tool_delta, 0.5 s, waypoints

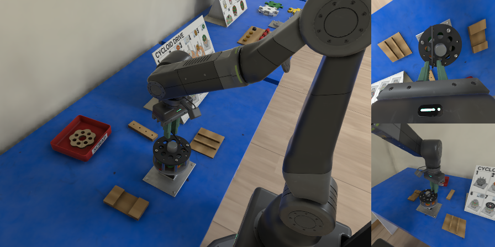R 7 581 563, -1 100 1, -72 0 -69, 18. Base. Camera 736, 6 69 72, 100 -9 0

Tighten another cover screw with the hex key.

R564499498500501500500 B500500500
